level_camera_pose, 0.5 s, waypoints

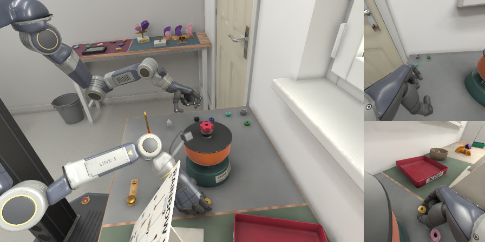R 22 569 378, 47 87 18, 35 0 -94, 11, tips 15 28 124, 15 64 126, 6 43 74, -10 40 66, -22 39 60. L -11 492 748, 19 87 -46, -92 0 -39, 29, tips 16 -16 107, 16 -77 108, 6 -43 74, -10 -40 66, -21 -39 60. Base. Camera 585, -5 58 81, 100 8 0
R506642345547587518535500406011t500500500i500500500m500500500r500500500l500500500 L497623437519587454408500461029t500500500i500500500m500500500r500500500l500500500 B500500500

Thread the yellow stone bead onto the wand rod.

R506642345547587518536500407000t502516496i503485495m500500495r500500495l501501495 L497623437519587454408500461030t500500501r500500499 B499500500
